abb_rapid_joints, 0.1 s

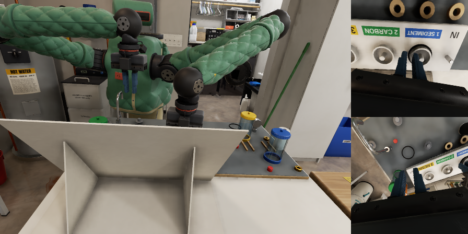R joints 110 8 -85 105 -70 92 -86, 550 226 1111, 0 0 -100, -8 100 0, 18. L joints -24 121 18 121 110 -68 43, 620 442 970, 0 0 -100, -8 100 0, 13. Torso joints 558. Base. Camera 1135 521 1314, -88 -19 -43, -24 97 6
T_ROB_R: MoveAbsJ [109.6,7.7,-85.0,105.0,-69.8,91.9,-86.2], vmax, fine, tool0;
T_ROB_R: g_MoveTo 17.8;
T_ROB_L: MoveAbsJ [-24.2,120.9,18.2,120.8,110.2,-68.3,43.2], vmax, fine, tool0;
T_ROB_L: g_MoveTo 12.6;
Set_torso [558.2];
Set_base [0.0,0.0,0.0];

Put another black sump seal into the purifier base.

T_ROB_R: MoveAbsJ [108.9,7.4,-85.5,105.4,-70.6,91.3,-85.8], vmax, fine, tool0;
T_ROB_L: MoveAbsJ [-22.9,120.8,18.3,120.6,111.1,-69.5,42.7], vmax, fine, tool0;
T_ROB_L: g_MoveTo 19.6;
